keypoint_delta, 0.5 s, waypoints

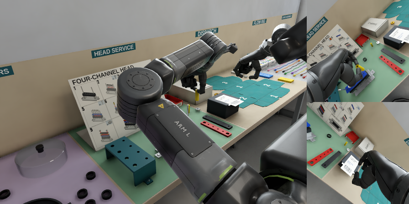R 396 339 924, 0 100 0, -77 0 64, 13, tips 17 27 106, 18 67 108, 6 43 74, -10 40 66, -21 39 59. L 150 331 768, 8 100 4, 41 0 -91, 2, tips 18 -34 106, 18 -58 108, 6 -44 63, -10 -42 56, -22 -42 51. Base. Camera 1390, -2 43 90, 100 4 0

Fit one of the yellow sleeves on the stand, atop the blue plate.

R500499500503500497496500502t499500500i500500500m500501500r500500500l500500499 L396484431499499506500499496t500495498i501505497m500500500r500500500l501501500 B500500500
